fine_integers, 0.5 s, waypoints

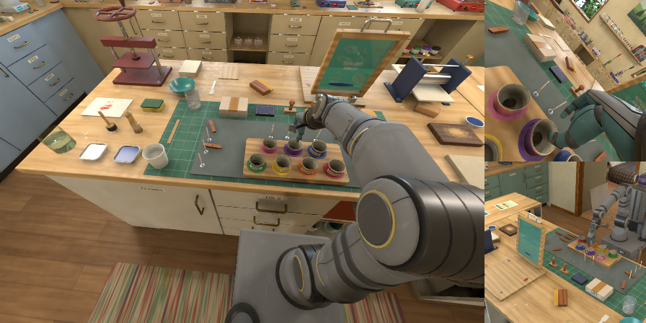R 482 18 108, 0 0 -100, 99 13 0, 18, tips 13 16 105, 13 57 106, 5 36 63. Base. Head 6 54. Camera 12 166 572, 58 6 -81, 10 -99 0
48184,1807,10802,20666,23640,-20,1819,1290,1612,10461,1328,5747,10557,501,3633,6252,0,0,0,1019,9504

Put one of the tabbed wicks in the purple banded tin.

51720,2388,11765,20668,23639,-19,1145,1297,2140,10467,1324,5327,10542,501,3734,6253,0,-8,0,1011,9503
